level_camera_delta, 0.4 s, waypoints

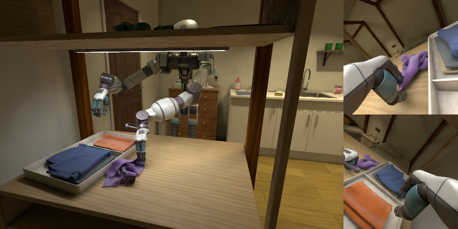R -466 340 1241, -3 100 -8, -24 -9 -97, 38, tips 21 29 153, 30 87 154, 6 87 155. L -175 532 992, 6 95 -30, -16 31 94, 33, tips 21 -31 153, 29 -85 155, 6 -85 155. Base. Camera 1383, 0 27 96, 100 0 0

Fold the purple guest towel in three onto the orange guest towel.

R500500500500500500499t500500500i500500500m500500500 L501502494500500500485t500493500i500511500m500509500 B500500500
